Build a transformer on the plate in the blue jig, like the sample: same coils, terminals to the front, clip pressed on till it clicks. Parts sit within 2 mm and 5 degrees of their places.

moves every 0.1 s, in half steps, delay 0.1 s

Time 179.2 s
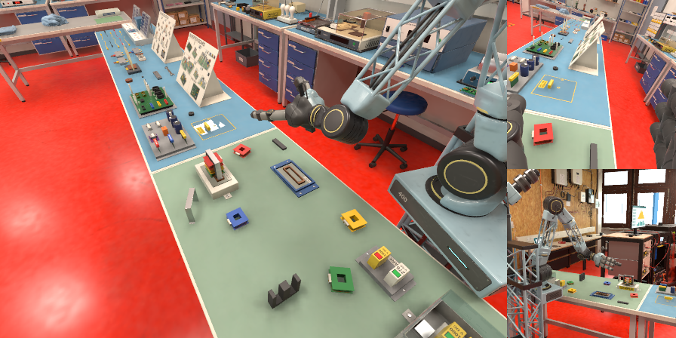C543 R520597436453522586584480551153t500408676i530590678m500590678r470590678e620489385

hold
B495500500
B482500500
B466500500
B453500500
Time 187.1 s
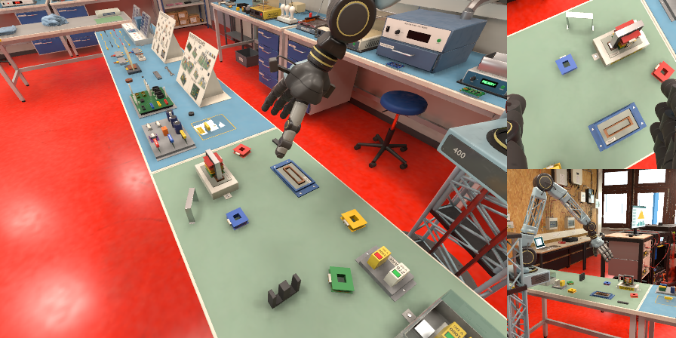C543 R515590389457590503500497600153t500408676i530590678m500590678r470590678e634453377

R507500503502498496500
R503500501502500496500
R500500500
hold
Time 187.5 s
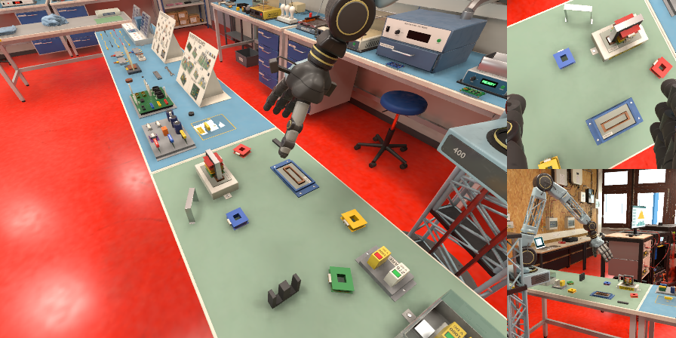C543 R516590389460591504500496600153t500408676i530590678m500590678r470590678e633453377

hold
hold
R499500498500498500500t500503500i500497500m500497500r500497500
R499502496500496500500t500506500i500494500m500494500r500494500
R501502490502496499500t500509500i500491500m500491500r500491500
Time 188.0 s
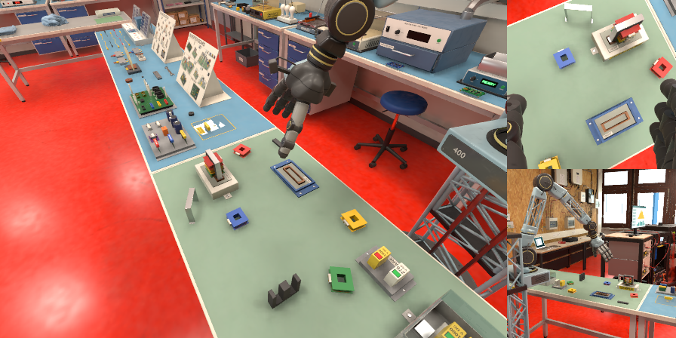C543 R516591389460591503499496600153t500411676i530587678m500587678r470587678e633453377

R502504484502496499500t500510500i500490500m500490500r500490500
R499508477502494496500t500510500i500490500m500490500r500490500
R498512472502492496500t500508499i500489499m500489499r500489499
R497514463501492497500t500507499i500490499m500490499r500490499
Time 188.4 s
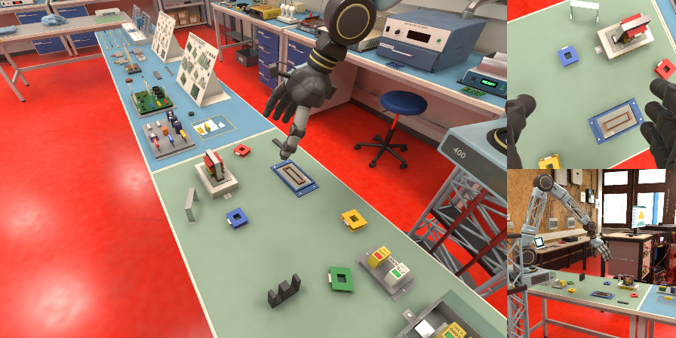C543 R516593384461592503494494600125t500423676i530572678m500572678r470572678e632454376

R500514460499492496500t500506500i500490500m500490500r500490500
R500516452499490496500t500506500i500490500m500490500r500490500
R498520446499490496500t500508500i500489500m500489500r500489500
R499524441498490497500t500509500i500488500m500488500r500488500
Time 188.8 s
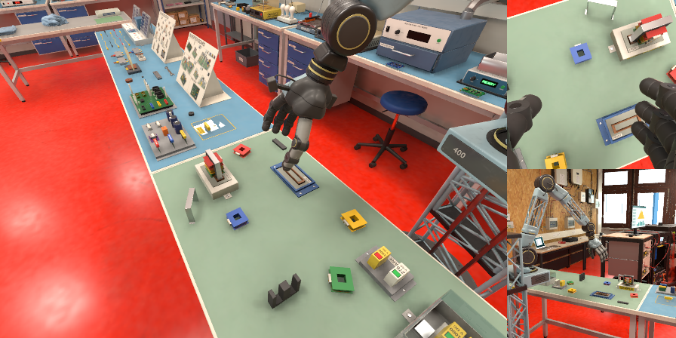C543 R516596375464593500488495599109t500429676i530561678m500561678r470561678e629455374

R500524435498488497500t500509499i500488500m500488500r500488500
R500528431499488498500t500509499i500488500m500488500r500488500
R499530426500488500500t500510500i500488500m500488500r500488500
R500532423500488500500t500510500i500488500m500488500r500488500
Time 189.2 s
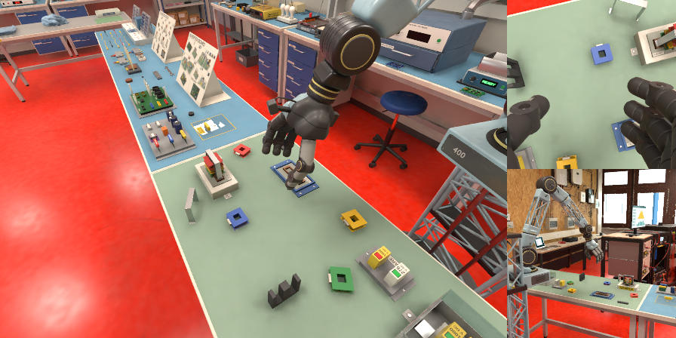C543 R516602359465594497478495598082t500440676i530545678m500545678r470545678e624456371

R498532425498488501500t500511500i500488500m500488500r500488500
R498534427498488501500t500510500i500488500m500488500r500488500
R499536426498488501500t500511500i500488500m500488500r500488500
R499536426500488500500t500511500i500495500m500495500r500495500
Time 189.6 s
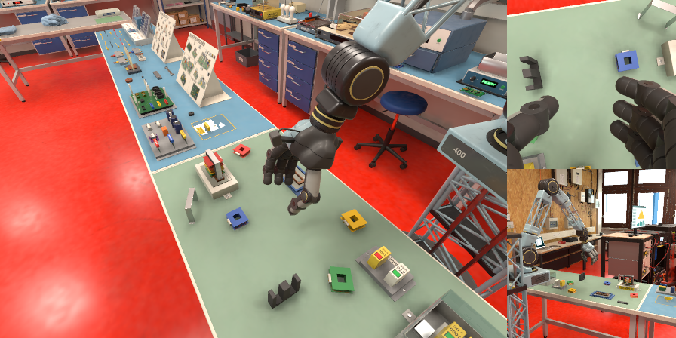C543 R516609345465594494471496596059t500451676i530533678m500533678r470533678e618459365

R499536426499488498500t500512500i500495500m500495500r500495500
R499538429501488494500t500512500
R498540432503488491500t500512500i500498500m500498500r500498500
R497540430507488488500t500504499i500497499m500497499r500497499
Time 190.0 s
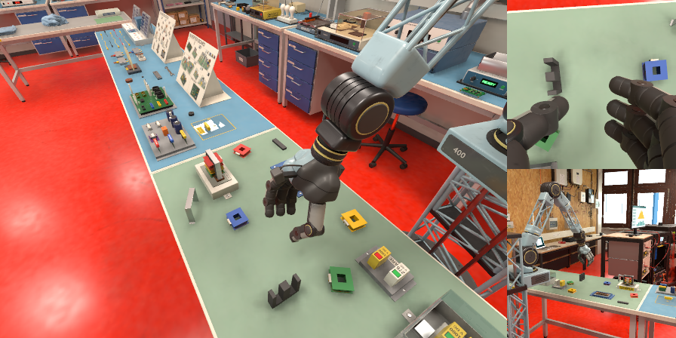C543 R516617330470595492463496593042t500464676i530528678m500528678r470528678e610463358

R497540435509490485500t500516496i500491498m500491498r500491498e451532463
R496540440510490482500t500502500i500500501m500500501r500500501e448538465
R496540447510490479500t500502500i500500501m500500501r500500501
R498540453510492479500t500498502i500505501m500505501r500505501
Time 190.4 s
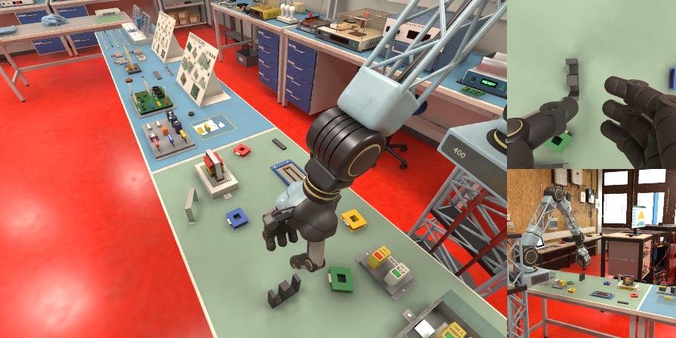C543 R515626317484599498455494589032t500470675i530526678m500526678r470526678e600471350

R498538461510492482500
R497536471509494485500i500502500m500502500r500502500
R497532478507494488500
R499528484504496492500
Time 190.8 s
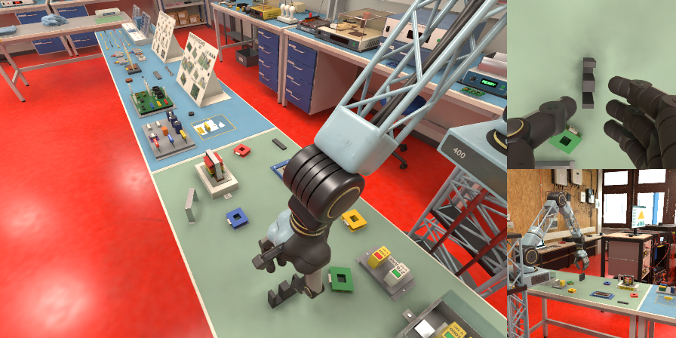C543 R515633311494600504451494587035t500470676i530528678m500528678r470528678e591479343

R500524493503496493500
R499518498
R499512498
hold
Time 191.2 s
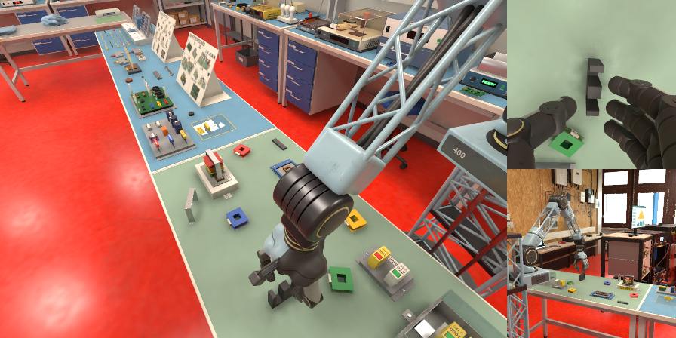C543 R515637310497600505449494586035t500470676i530528678m500528678r470528678e588482341

hold
hold
R493510507
R484520513500502500500
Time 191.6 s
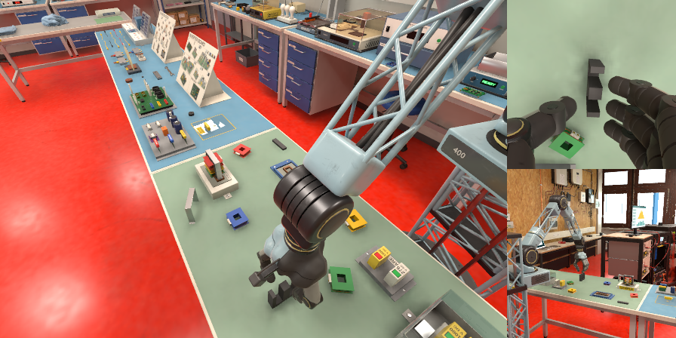C543 R515637310497600505449494586035t500470676i530528678m500528678r470528678e588483341

R486540512
R493552504
R502550499
R502540499t500502500i500498500m500498500r500498500
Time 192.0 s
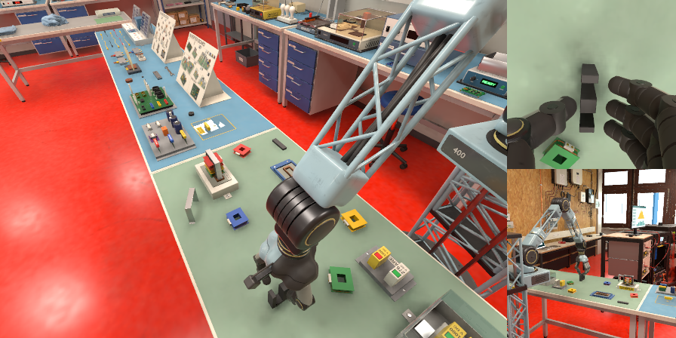C543 R513647311497600505450494586035t500470676i530528678m500528678r470528678e582488340

R501528502t500505500i500495500m500495500r500495500
R499518503t500505500i500495500m500495500r500495500
Rt500505500i500495500m500495500r500495500
R500502500t500505500i500495500m500495500r500495500
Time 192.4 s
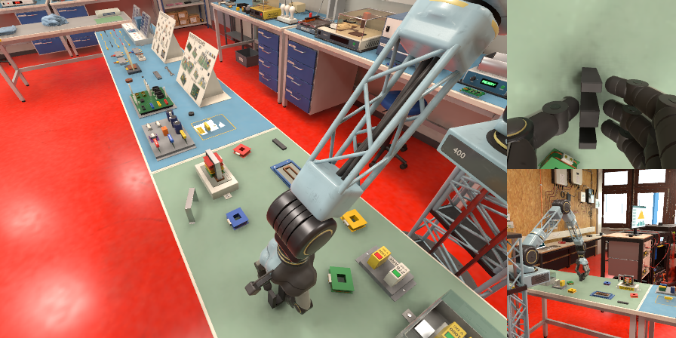C543 R513651312497600505450494586026t500474676i530523678m500523678r470523678e581491338

Rt500501500i500495500m500495500r500495500
Ri500495500m500495500r500495500
Rt500499500i500495500m500495500r500495500
Ri500495500m500495500r500495500
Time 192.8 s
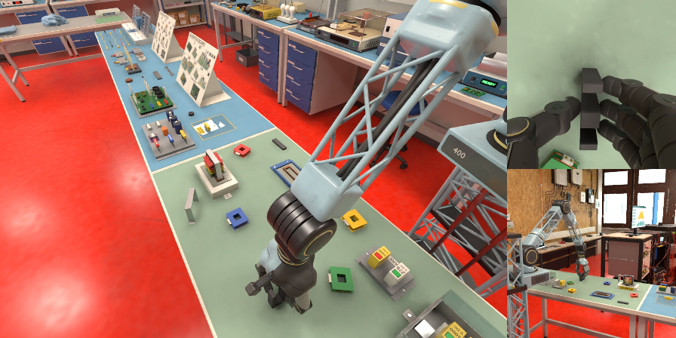C543 R513651312497600505450494586019t500475676i530517678m500517678r470517678e580491338

Ri500495500m500495500r500495500
Ri500499500m500499500r500494500
Rt500510497i500496498m500496498r500496498
Rt500519493i500492497m500492497r500493497
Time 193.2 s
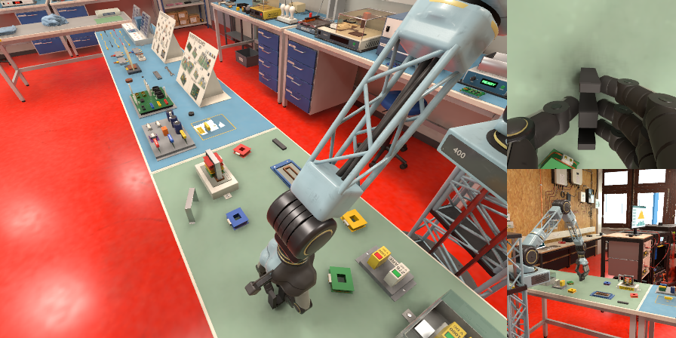C543 R513651312497600505450494586016t500475676i530515678m500514678r470514678e581491338

Rt500526489i500488495m500489495r500490495
hold
R500496500i500487495m500488495r500488495
R500490500
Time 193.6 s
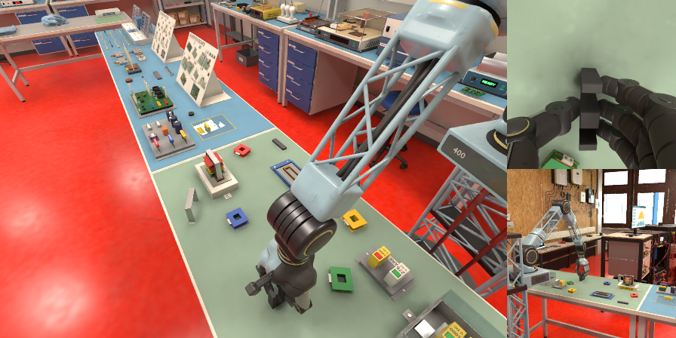C543 R513651312497600505450494586014t500477675i530515678m500514678r470514678e581491338

R501482502
R503472508499492503500
R505466518497482507500
R509462539496474515500
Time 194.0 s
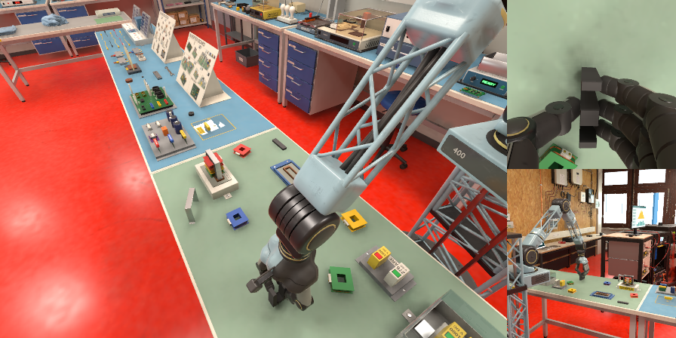C543 R513647313494600504445494583014t500477675i530514678m500514678r470514678e583487341

R514466561493468522500
R519468583493462526500
R521472601497456528500
R526474615503454527500
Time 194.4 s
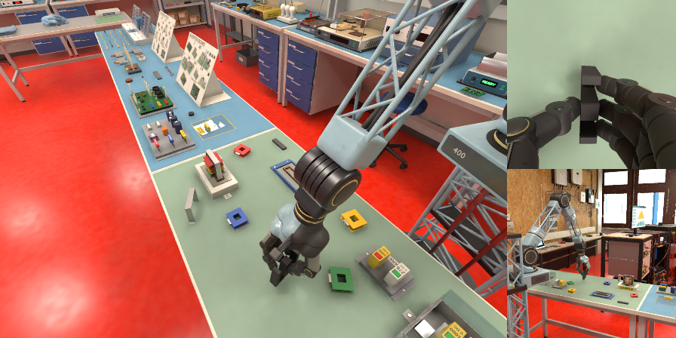C543 R516640329477597496426485566014t500477675i530513678m500514678r470514678e592476354

R528476623509454521500
R527480628515456512500
R524482630519458504500
R523486626522458500500
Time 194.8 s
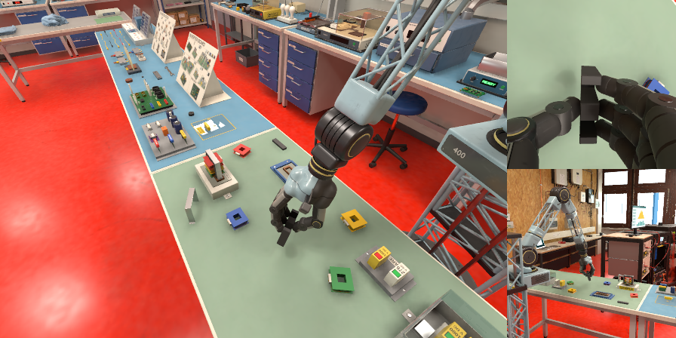C543 R522636358469595496410472533014t500477675i530513678m500514678r470514678e599469371

R522486620522460500500
R522490617521460498500
R521492615519462497500e520494563
R519496605518466495500
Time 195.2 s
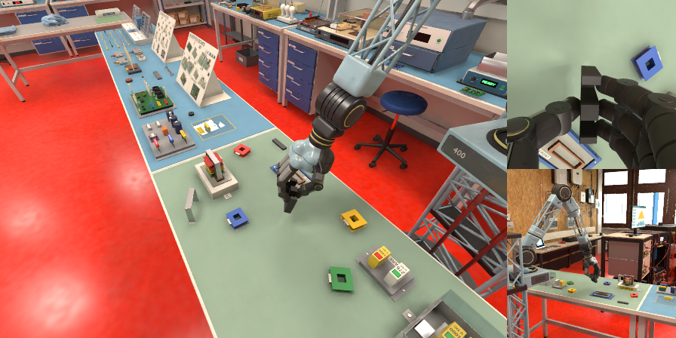C543 R526634383471596500404471502014t500477675i530513678m500514678r470514678e603467386

R515496584513470491500
R513498570509474489500e511506560
R511498572507474488500e510506551
R512502569506472487500e508510555
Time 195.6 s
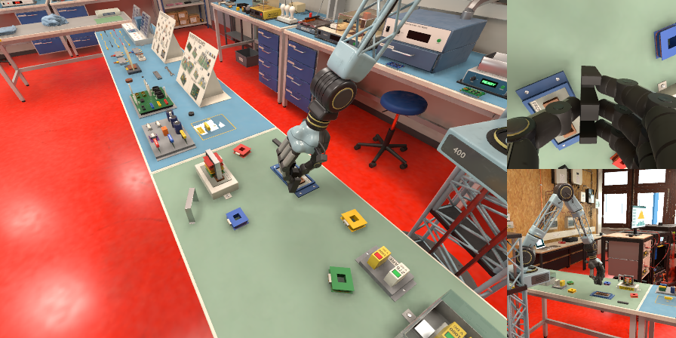C543 R529634396476597501404477484014t500477675i530513678m500514678r470514678e606468398

R511504567503470483500e503516563
R510506570502470482500e499520560
R510510565500470481500e496524563
R510516556498468482500
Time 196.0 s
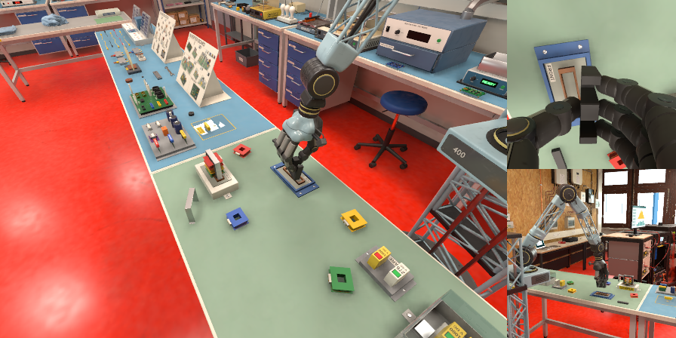C543 R532636411490600498409491460014t500477675i530513678m500514678r470514678e606472411

R505516540498474487500
R503516522498482494500
R501508504501490497500
hold
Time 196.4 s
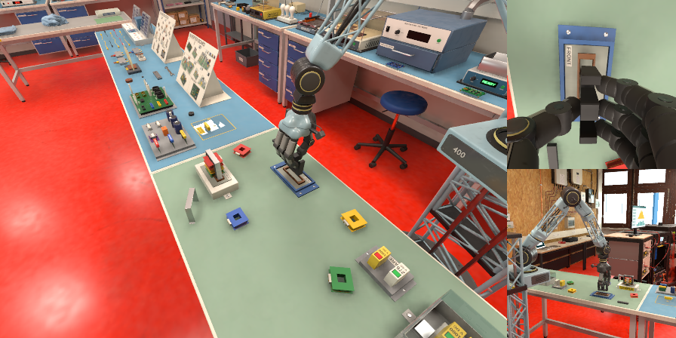C543 R532639415495600497414494450014t500477675i530513678m500514678r470514678e604476419

hold
R502508499496502498500
R502518499493504497500i500489495r500487494
R500526500493504497500
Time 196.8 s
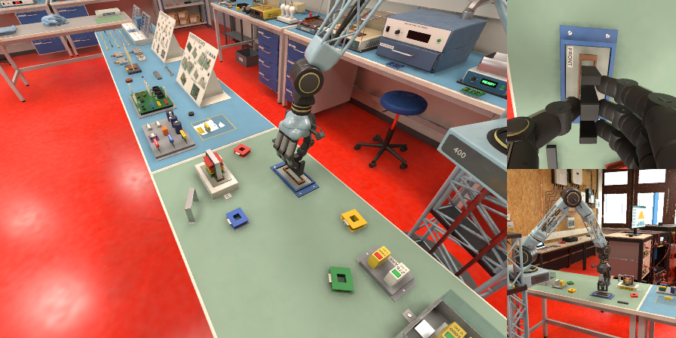C543 R532641415497600495413495451014t500477675i530513678m500514678r470514678e603478421

R499524498494502499500
R500518500
R501512502
R500510500
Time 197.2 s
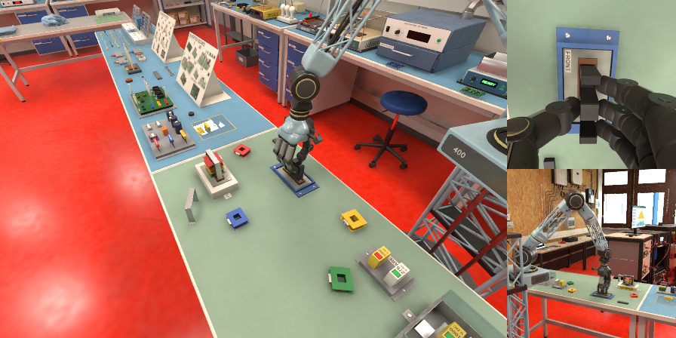C543 R532645415497600492413494452014t500477675i530513678m500514678r470514678e600481423

R501510497
R500510500
R500506500
R500502500
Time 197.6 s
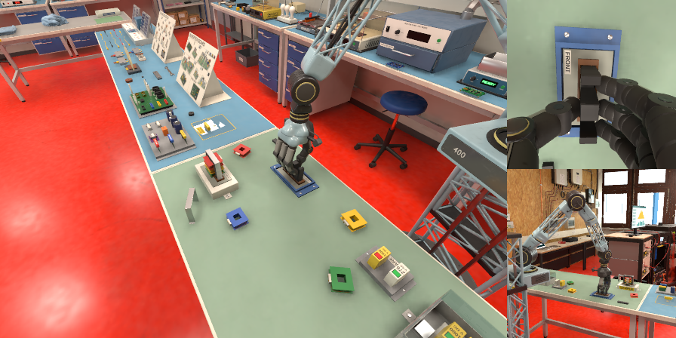C543 R532647415497600492413494452014t500477675i530513677m500514678r470514678e599482424

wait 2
Rt500512496i500495498m500494498r500493497
Rt500499500i500500501m500499500r500499500
Ri500501500m500501500r500501500
hold
Rt500500499i500501500m500501500r500501500
Rt500499500i500501500m500501500r500501500
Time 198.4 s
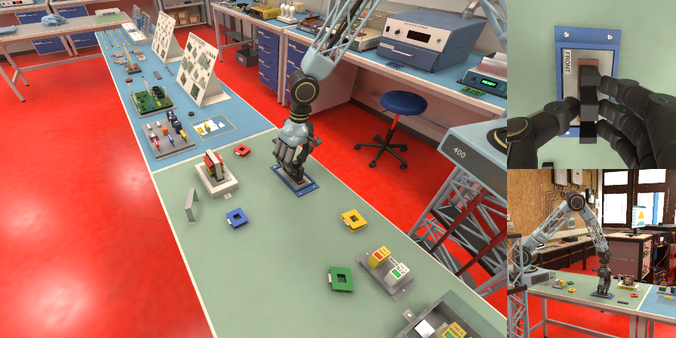C543 R532647415497600492413494452019t500475675i530515678m500517678r470517678e599482424

Rt500495500i500505500m500505500r500505500
Rt500490500i500514499m500512499r500512499
R500496500t500487500i500516500m500514500r500514500
R500492500t500488500i500515500m500515500r500514500
R500482500t500488500i500513500m500513500r500513500
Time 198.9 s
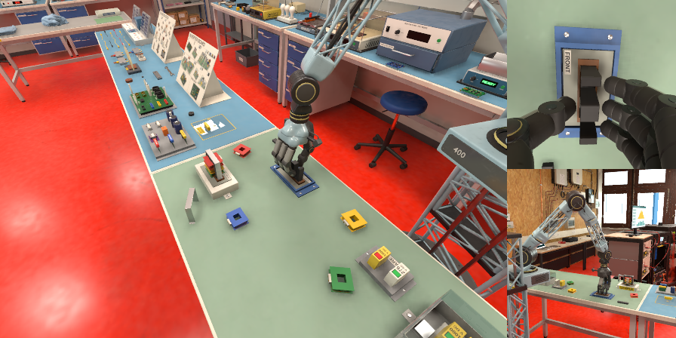C543 R532647415497600492413494452040t500465676i530528678m500528678r470528678e599482424

R500466500t500488500i500512500m500512500r500512500
R502450496t500489500i500511500m500511500r500511500
R504440485503506505500t500494500
R508446468505512511500m500504500
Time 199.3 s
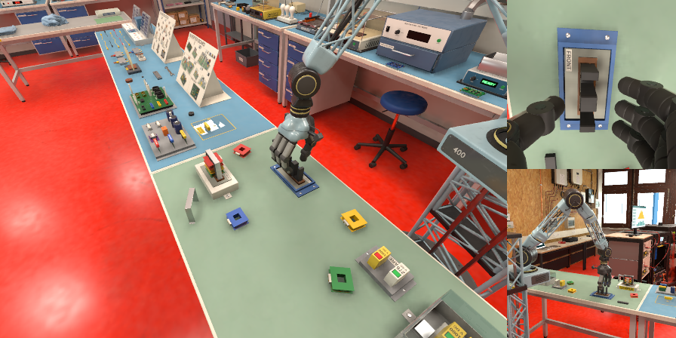C543 R532639415497600492412494452066t500453676i530542678m500542678r470542678e605476420

R513462443508514519500t500501500
R516480427510516522500e524454417
R515492425507514522500e516468427
R514498433503512515500e509480444
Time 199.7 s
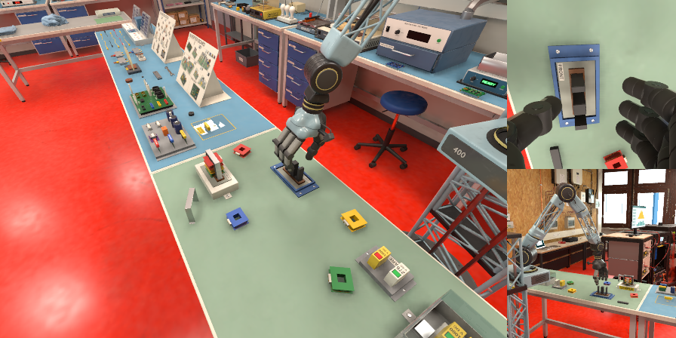C543 R535632403483599499409484461069t500452676i530544678m500544678r470544678e611467405

R515500442499510510500e503484450
R512502442499510510500e500486445
R514504426498510508500e495488438
R519506401495514503500e491492436
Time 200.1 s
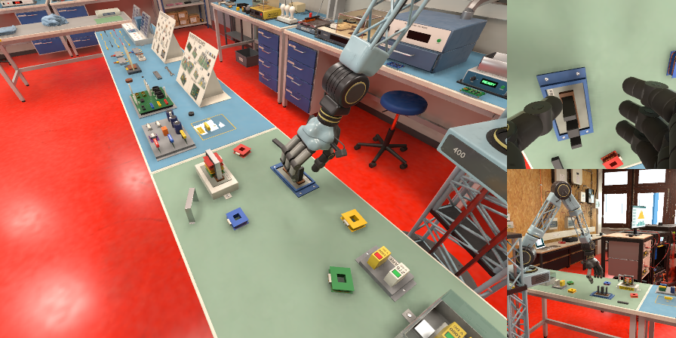C543 R538633388474597501408475469069t500452676i530544678m500544678r470544678e611464393

R522510385490516499500e487496441
R523514382489518498500e486500442
R520514386489516495500e483504442
R520516389488516493500
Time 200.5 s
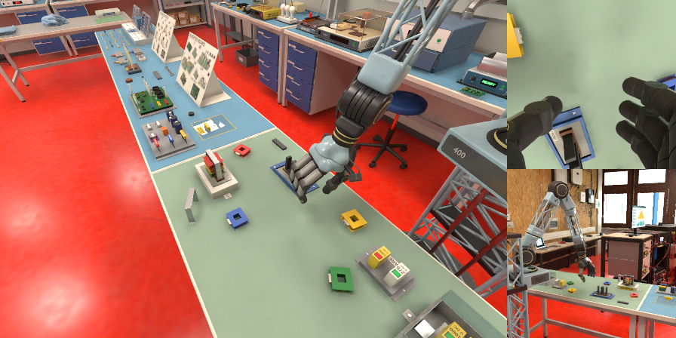C543 R542635364475597498405475482069t500452676i530544678m500544678r470544678e608464380

R520520389490516492500
R522524385492518488500
R520526379495518484500
R518528382497518481500
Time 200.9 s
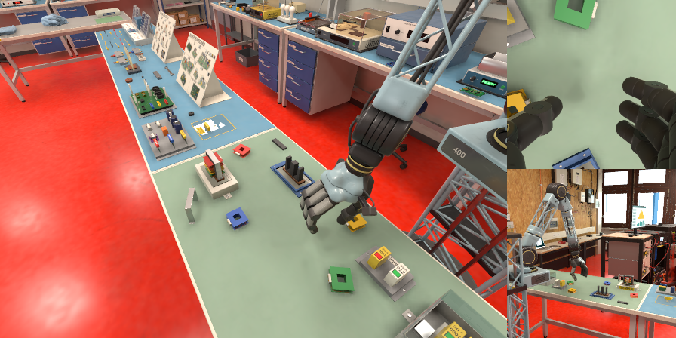C543 R547640340482598496402482496069t500452676i530544678m500544678r470544678e603467367

R518532392499518477500e442540474
R515534414502516477500
R510532436502514482500
R507528460501510487500
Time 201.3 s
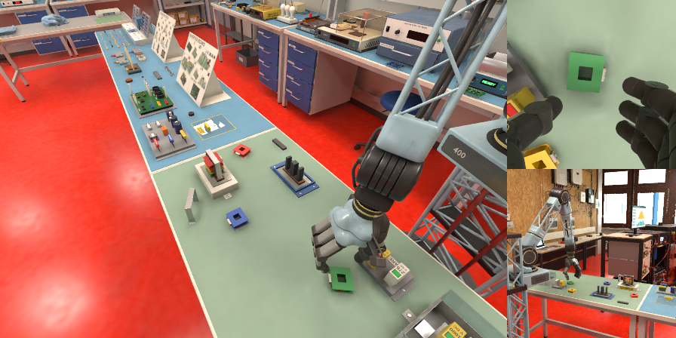C543 R550646322497600499400497507069t500453676i530544678m500544678r470544678e592475360

R503522479501508494500
R500512493501504497500
hold
hold
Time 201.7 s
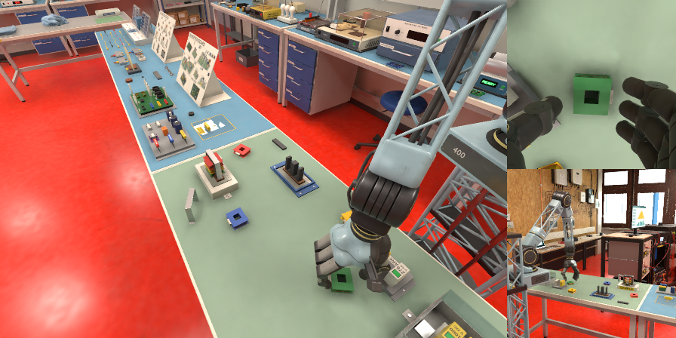C543 R551649319500600500401500511069t500453676i530544678m500544678r470544678e589477357

R499500503
hold
R498504501
R497512502
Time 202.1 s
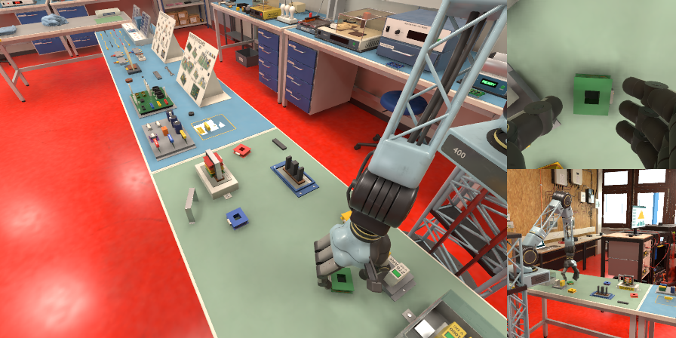C543 R551649319500600500401500511069t500453676i530544678m500544678r470544678e589478358

R494522502
R496532501
R497534499t500503500i500497500m500497500r500497500
R502526499t500505500i500495500m500495500r500495500
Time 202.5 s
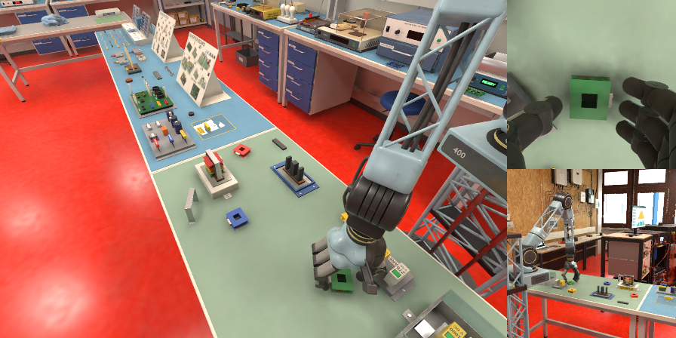C543 R550655319500600500401500511069t500453676i530544678m500544678r470544678e585481355

R500514500r500495500
Rt500505500i500495500m500495500r500495500
R500502500t500505500i500496500m500495500r500495500
Rt500505500i500496500m500495500r500495500
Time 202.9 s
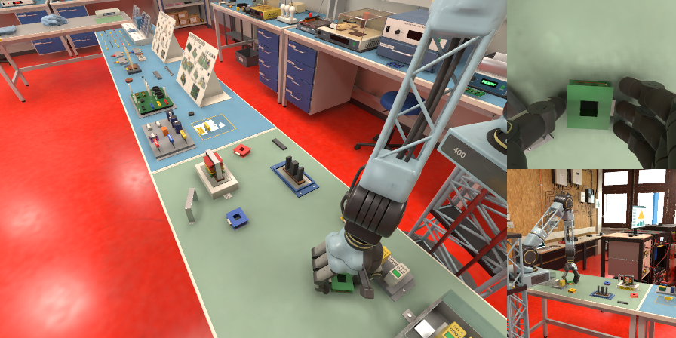C543 R550657319500600500401500511058t500457676i530539678m500539678r470539678e584483354

Rt500505500i500496500m500495500r500495500
Rt500499500i500496500m500500499r500495500
Ri500496500m500500499r500495500
Ri500496500r500495500
